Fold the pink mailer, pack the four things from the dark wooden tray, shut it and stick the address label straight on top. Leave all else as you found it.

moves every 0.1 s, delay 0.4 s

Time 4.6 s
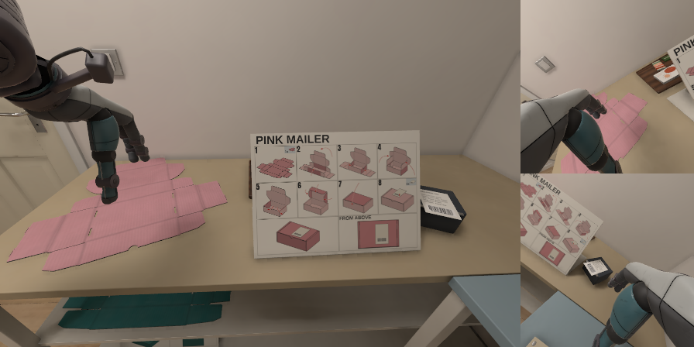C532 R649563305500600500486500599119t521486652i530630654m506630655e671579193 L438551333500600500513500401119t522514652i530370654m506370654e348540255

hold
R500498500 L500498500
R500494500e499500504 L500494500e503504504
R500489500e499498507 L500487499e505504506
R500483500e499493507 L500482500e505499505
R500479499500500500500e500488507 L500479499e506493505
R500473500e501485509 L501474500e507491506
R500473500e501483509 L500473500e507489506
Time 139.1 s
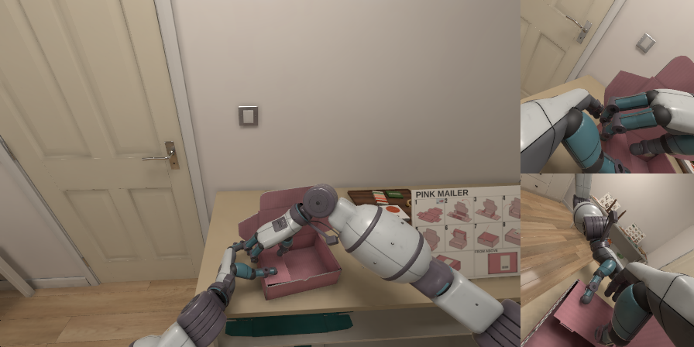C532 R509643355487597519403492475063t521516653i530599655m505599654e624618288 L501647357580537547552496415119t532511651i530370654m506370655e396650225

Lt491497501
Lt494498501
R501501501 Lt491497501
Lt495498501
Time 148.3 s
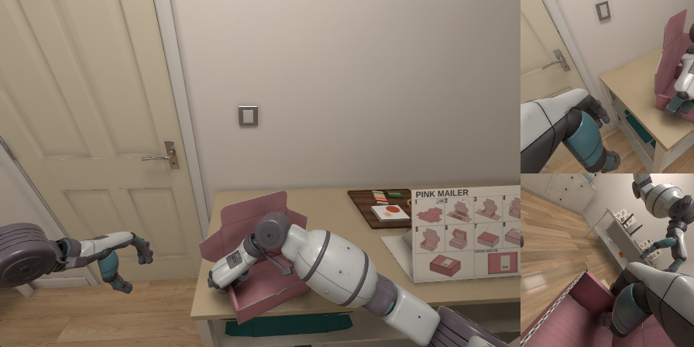C532 R478656337482597518411492456004t522538653i531563655m506563654e604630291 L415631334522597496486499401062t521483654i530400655m506401655e335571214

R503485498t500496500i502509501m500506500 L469506500500513509500
R507465494t499493500i499515500m500513501 L477504500500510507500
R516456493499501499500t498491500i497518500m500515501 L486502500500506505500
R526459494497504498500t498491500i498515499m500516500
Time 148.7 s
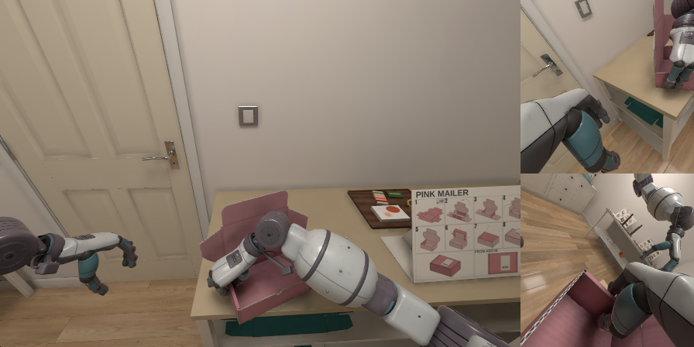C532 R478656337482597518411492456008t524535653i535563654m506564654e604630291 L399634334507599492465495406062t521483654i530400655m506401655e335568212

R537471500495507497500t499491500i497513500m500514500
R546485505494510496500t500490500i497511500m500513500 L500500500
R551493508493511495500t500490500i497511500m500512500 L500500500
R553496508492511495500t500490500i498510500m500510500
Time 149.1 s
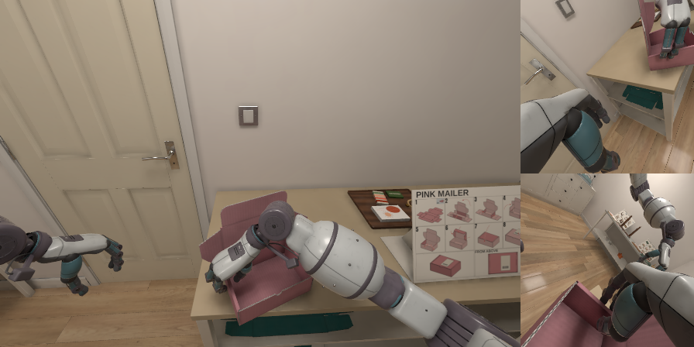C532 R481644335483597518410492456027t523529653i534577654m506576654e607626293 L391636334497600493454492411062t521483654i530401655m506401655e335568212

R552496508492512495500t500495500
R551496508492512495500
R539496507493513495500t500501500
R521498505495516496500t500502500
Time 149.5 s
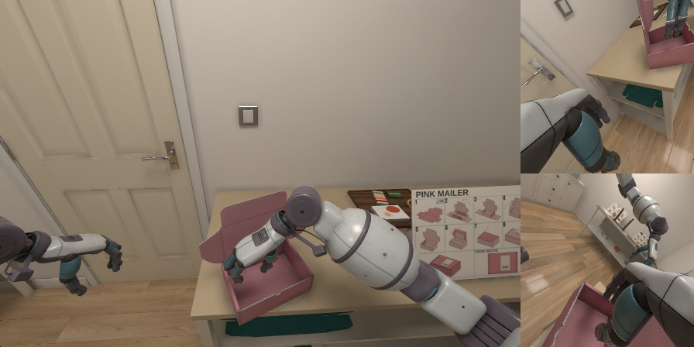C532 R499635336490599512405494469055t522518653i530593654m506593654e620619290 L390636334496600492454492412062t521483654i530401655m506401655e335567212

R497501501497518497500t500503500
R476503498499518499500t500503500
R463504497500518500500
R460504496500519500500
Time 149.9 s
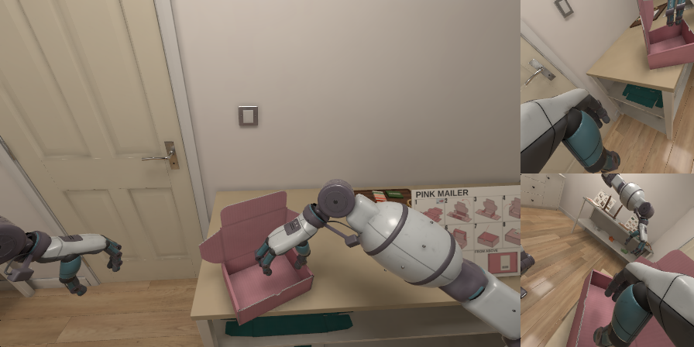C532 R520633339497600503401498487066t521513653i530599654m506599654e634612284 L390636334496600492454492411062t521483654i530401655m506401655e334568212

R460504496501519500500
R460504495501519500500
R465503496501516500500
R473502497501512500500
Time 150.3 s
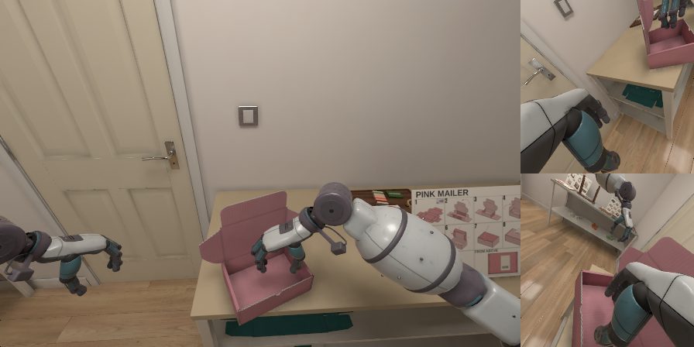C532 R511635339500600499402500517063t522516653i529599654m506599654e628617285 L390636334496600492454491412062t521483654i530401655m506401655e335568212

R483501498501508500500
hold
hold
hold
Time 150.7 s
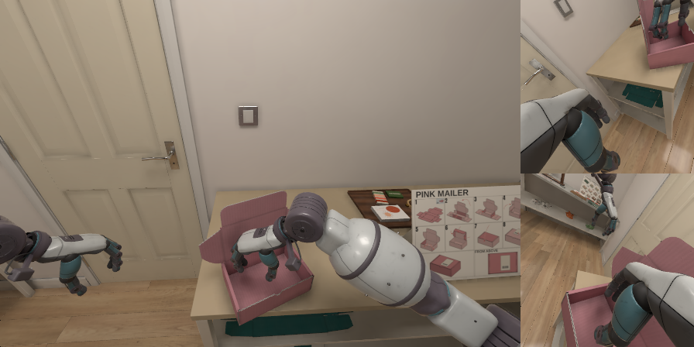C532 R498636337500600499408501540063t522516653i529599654m506599654e619623288 L390636334496600492454491412062t521483654i530401655m506401655e335568212

R500496501 L500496500
R499487502501500500500e501487500 L500486501e502496498
R499476502e501475498 L499475502501500500500e504492497
R500469501502500501500e501468496 L499468502502500500500e505489496
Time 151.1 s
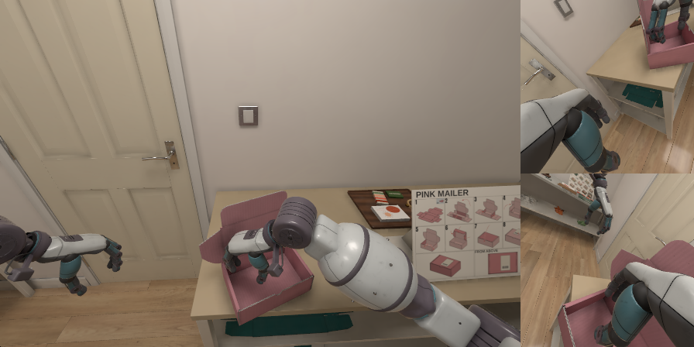C532 R494636337501600500411501546063t522516653i529599654m506599654e615625288 L390636334496600492454491412062t521483654i530401655m506401655e335568212

R500471499e500471496 L501471500e505492497
R500476500e500472496 L501476500e506493498
R500480500e500473494 L500481500e507494498
R500488499499500499500e500476490 L500488499499500500500e508497498
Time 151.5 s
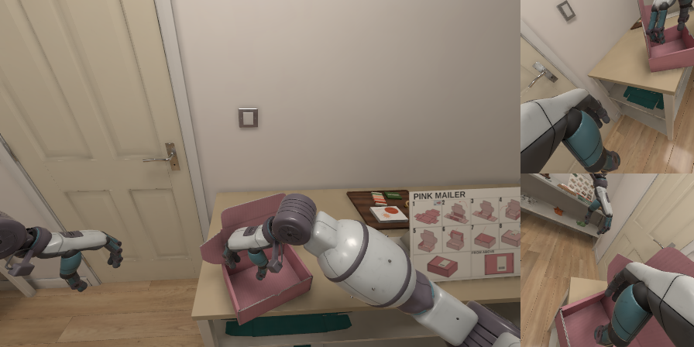C532 R493635340500600501411500546063t522516653i529599654m506599654e614624291 L390634336496600493454492411062t521483654i530401655m506401655e335570213

R500496498498500500500e500480487 L501497498498500500500e509501498
R500504497498500500500 L501505498e507506499
R501507498 L500506498
L500503499
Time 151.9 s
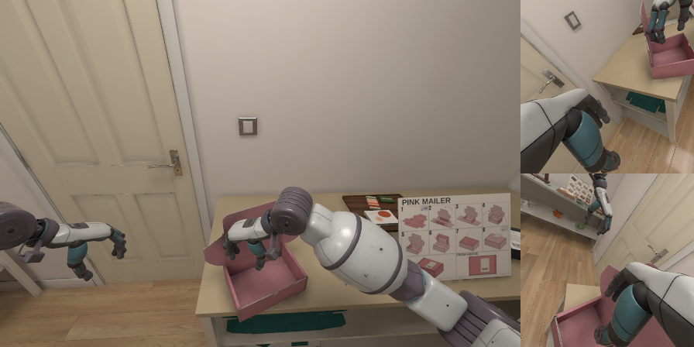C532 R492635347500600502411499546063t522516653i529599654m506599654e613623296 L389634344496600494454493411062t521483654i530401655m506401655e336578219

hold
hold
Re503495503
Re510483509
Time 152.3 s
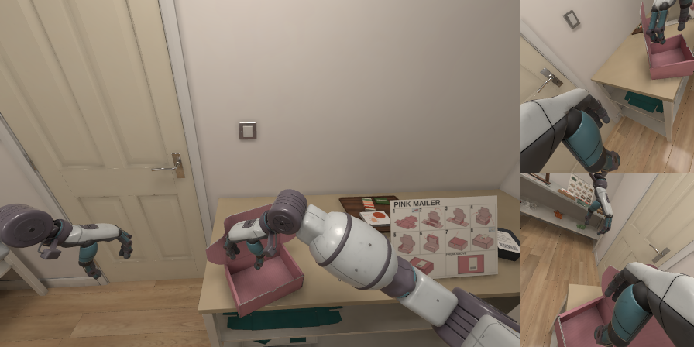C532 R492642351500600499411501546063t522516653i529599654m506599654e613625298 L388641348497600492454491412062t521483654i530401655m506401655e338586224

Re515473513
Re516470514
R500499500e515470514
Re513470513
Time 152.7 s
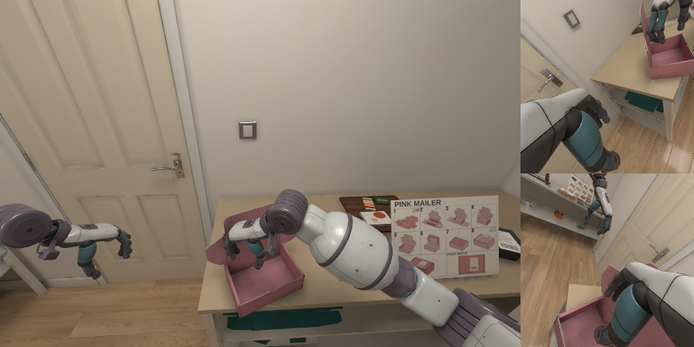C532 R492641351500600500411500546063t522516653i529599654m506599654e613624298 L388640348497600492454492412062t521483654i530401655m506401655e338585223

Re512470512
Re511470512
Re509470512
Re508470511
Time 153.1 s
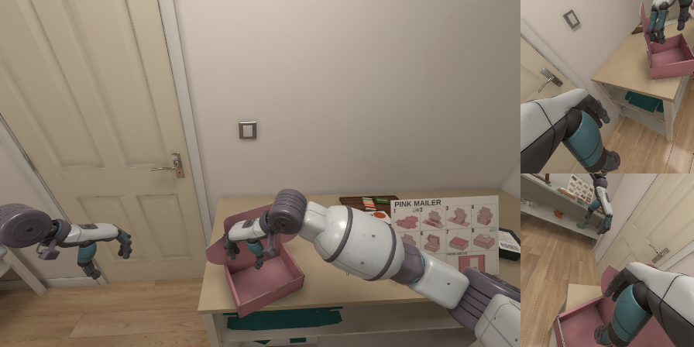C532 R492641351501600500411501546063t522516653i529599654m506599654e619612304 L388640348496600492454492412062t521483654i530401655m506401655e338585223

Re507470510
Re505471510
R500500500e504471510
Re503471510
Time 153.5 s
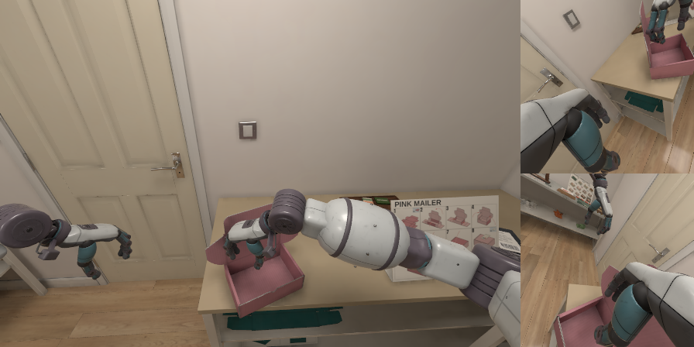C532 R492641351501600500411500546063t522516653i529599654m506599654e624599309 L388640348497600492454492412062t521483654i530401655m506401655e338585223

Re502471509
Re501471509
Re500471509
Re499472508
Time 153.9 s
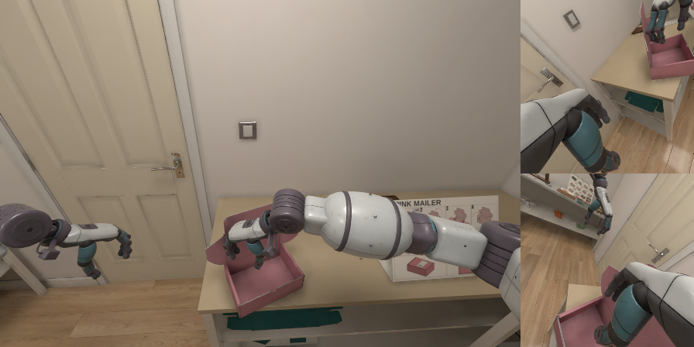C532 R492641351500600500411500547063t522516653i529599654m506599654e626587313 L388640348496600492454492412062t521483654i530401655m506401655e338585223

Re498471508
Re497470508
Re496472508
Re495471508
